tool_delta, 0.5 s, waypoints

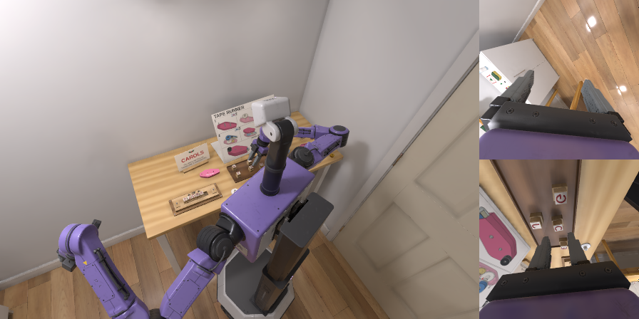R 113 1058 894, -33 92 -21, 53 0 -85, 34. L -494 857 261, -40 91 -5, 86 36 -36, 94. Base. Camera 1142, 3 76 65, 100 -4 0

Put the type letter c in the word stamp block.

R517501541499501499500 L500500500 B500500500
